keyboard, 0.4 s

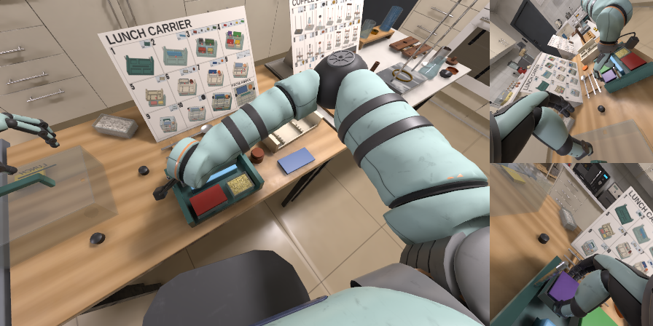R -135 459 237, -2 100 -1, -51 0 86, 43, tips 12 10 105, 18 65 105, 4 66 105. L -362 295 176, 0 100 0, -53 0 -85, 57, tips 13 -4 105, 18 -74 105, 4 -74 105. Base. Camera 508, 6 86 51, 100 -6 0

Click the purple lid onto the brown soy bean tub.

R> f7 s1 x15 thumb 2 5 -2 index 0 -4 -2 L> x1
